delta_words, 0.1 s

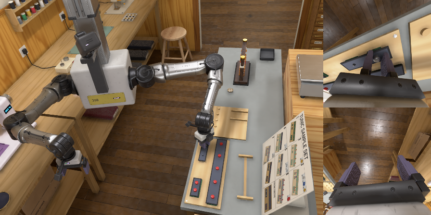R -504 1007 767, 0 100 0, -100 0 -1, 94. L 82 1208 1034, 0 100 0, 76 0 65, 23. Base. Camera 1243, -8 66 74, 99 12 0

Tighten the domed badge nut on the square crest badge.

R right 0 L ccw 29
